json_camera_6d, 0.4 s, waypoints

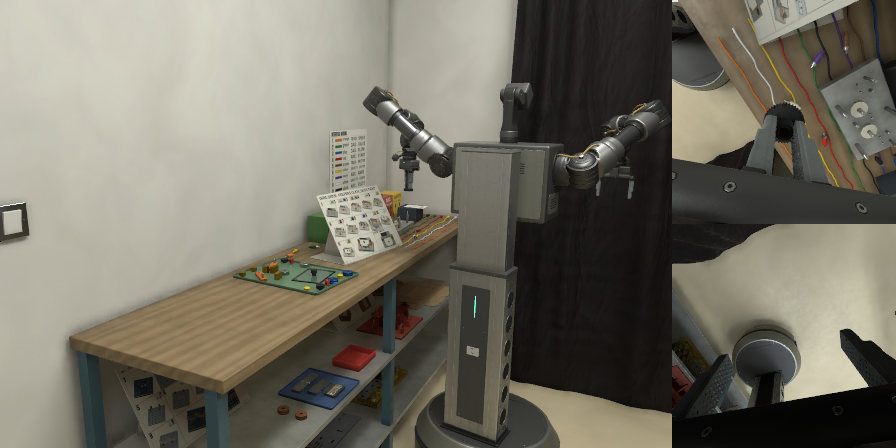R 1167 -125 2330, 0 98 20, 80 12 -59, 110. L 333 -176 2546, 0 98 20, -36 -19 91, 17. Base. Camera 612, 0 -98 -20
{"right": {"position": [1.167, -0.125, 2.330], "rotation": [0.603, -0.161, 0.782, 0.798, 0.123, -0.590], "gripper": 0.110}, "left": {"position": [0.333, -0.176, 2.546], "rotation": [-0.933, 0.070, -0.352, -0.359, -0.190, 0.914], "gripper": 0.017}, "base": [0.000, 0.000, 0.000]}

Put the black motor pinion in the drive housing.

{"right": {"position": [1.164, -0.127, 2.329], "rotation": [0.602, -0.164, 0.781, 0.798, 0.121, -0.590], "gripper": 0.110}, "left": {"position": [0.329, -0.175, 2.543], "rotation": [-0.932, 0.078, -0.354, -0.362, -0.191, 0.912], "gripper": 0.000}, "base": [0.016, 0.000, -0.038]}
